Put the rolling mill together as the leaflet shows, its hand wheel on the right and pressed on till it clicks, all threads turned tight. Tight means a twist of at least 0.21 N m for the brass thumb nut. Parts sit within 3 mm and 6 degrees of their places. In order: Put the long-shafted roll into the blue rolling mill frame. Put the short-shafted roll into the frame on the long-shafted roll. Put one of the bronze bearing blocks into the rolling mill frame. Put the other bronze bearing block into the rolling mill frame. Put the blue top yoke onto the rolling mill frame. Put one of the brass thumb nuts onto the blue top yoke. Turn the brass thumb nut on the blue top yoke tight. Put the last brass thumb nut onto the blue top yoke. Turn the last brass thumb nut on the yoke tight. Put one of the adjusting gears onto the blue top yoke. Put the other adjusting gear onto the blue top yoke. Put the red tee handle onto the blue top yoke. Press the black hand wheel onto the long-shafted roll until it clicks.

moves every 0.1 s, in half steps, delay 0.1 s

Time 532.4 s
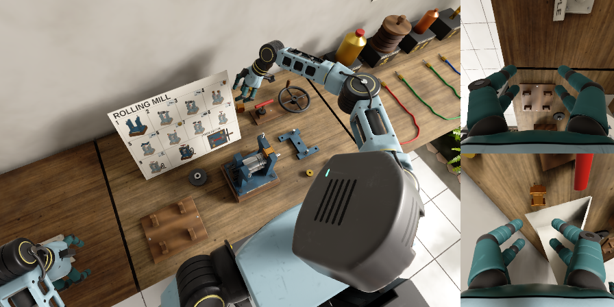C566 R516702405458591492517499401042t518471631i519529631m481529631r481471631e594638359 L402680251500600500456500590061t519539631i519461631m481461631r481539631e443656194

R499526496
hold
hold
R503500499
hold
hold
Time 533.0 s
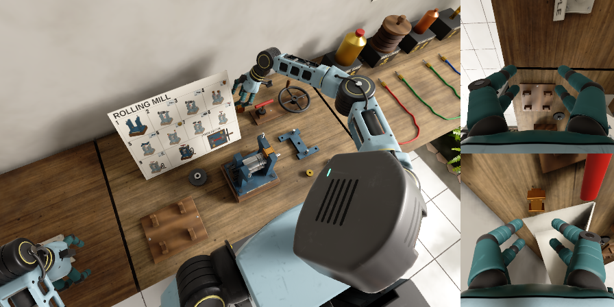C566 R515705405459591492517499401042t518471631i519529631m481529631r481471631e593639359 L402680251500600500456500590061t519539631i519461631m481461631r481539631e443656194

R503510499t500503499i500496499m500495499r500504499
R503522499t500513497i500482496m500482495r500518496
R500540500t500505499i500494499m500493499r500506499
R500554500502500501500t500513496i500481494m500481494r500519494
R500558500t500496501i500506502m500507502r500494502
R501554498t500495502
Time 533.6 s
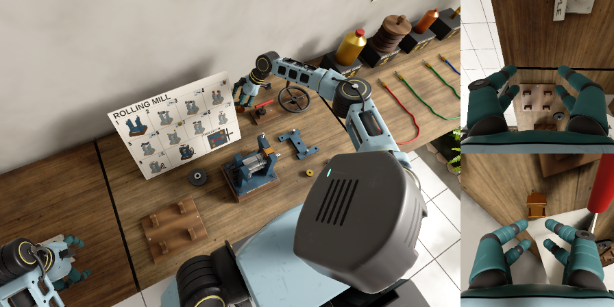C566 R515712405458591492517500401016t518482628i519515628m481514628r481485628e591643358 L402680251500600500456500590061t519539631i519461631m481461631r481539631e443656194

R503538499
R504524499
R503512499
hold
hold
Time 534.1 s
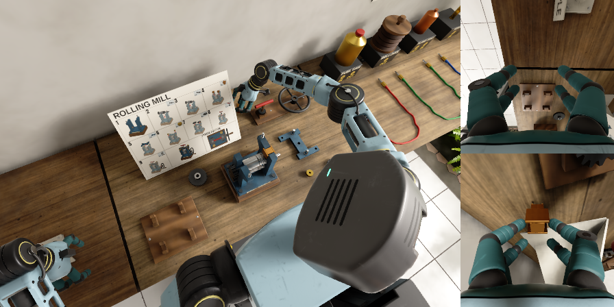C566 R515719405458591493517500401033t518475631i519525631m481524631r481475631e590646357 L402680251500600500456500590061t519539631i519461631m481461631r481539631e443656194

Rt500505500i500495500m500496500r500505500
hold
Rt500505500m500496500
Rt500505500i500495500m500496500r500505500
Rt500505500i500495500m500496500r500505500
